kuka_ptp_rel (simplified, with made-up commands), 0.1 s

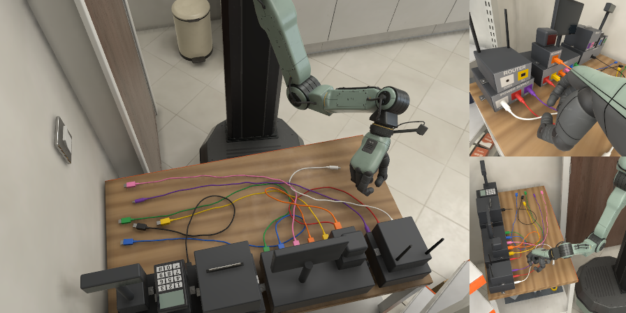R joints -39 25 104 -44 -102 82, 636 264 82, 39 19 -90, 56 -83 7, 6, tips 22 38 129, 24 75 131, 8 52 89, -13 49 80. Torso joints 573. Base. Camera 1149 -177 1108, -55 4 -84, 9 100 -2

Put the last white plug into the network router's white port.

PTP_REL {A1 1.16, A2 -2.03, A3 3.96, A4 2.83, A5 0.75, A6 -4.33}
